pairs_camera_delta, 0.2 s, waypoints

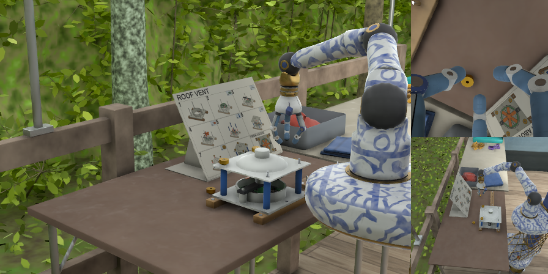R 273 5 2011, 0 96 27, -81 -16 57, 40, tips 0 -28 146, 24 14 147, -24 14 146. Base. Camera 665, 0 -96 -27

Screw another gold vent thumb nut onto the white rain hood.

position x=+21 y=+14 z=+41 rotation rx=+0.4 ry=-14.8 rz=-4.5 grip=-1 thumb thumb_x=+0 thumb_y=+1 thumb_z=+0 index index_x=+0 index_y=+0 index_z=+0 middle middle_x=+0 middle_y=+0 middle_z=+0 | base forward=+0 left=+0 turn_left=+0.0
